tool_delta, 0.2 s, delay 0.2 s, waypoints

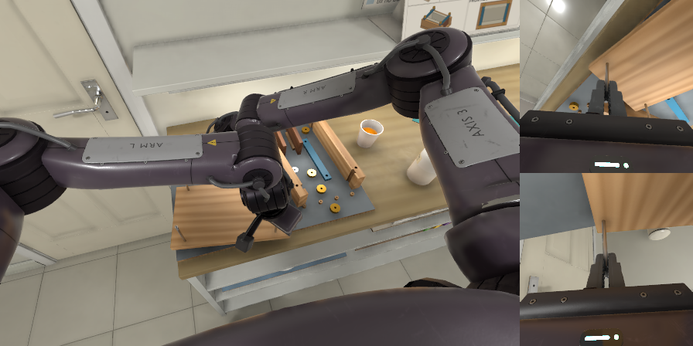R -205 546 383, -70 71 -8, 11 0 -99, 6. L 42 547 259, 16 97 20, -78 0 62, 6. Base. Head -16 54. Camera 655, 0 81 59, 100 0 0

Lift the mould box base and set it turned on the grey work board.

R497524507488500488494 L482501507495500483494 B500501500
